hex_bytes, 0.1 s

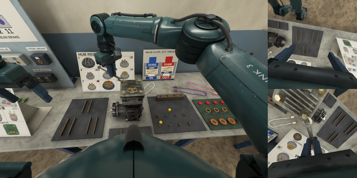R -110 276 378, 0 100 0, -63 0 -78, 10. L -357 243 190, 0 100 0, -100 0 0, 110. Base. Head 0 46. Camera 1323, 0 72 70, 100 0 0

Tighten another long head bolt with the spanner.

8347BB7947ED7FF89CFFF80080080080080080000F800800800800800
